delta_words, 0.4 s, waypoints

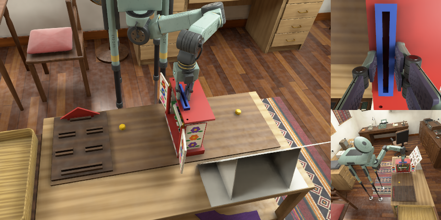R 104 775 798, 0 100 1, 98 -1 21, 24. Base. Camera 1782, 3 74 68, 100 -5 0

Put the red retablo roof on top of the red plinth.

R left 13 down 1 near 3 tipaway 0 close 24 B500500500
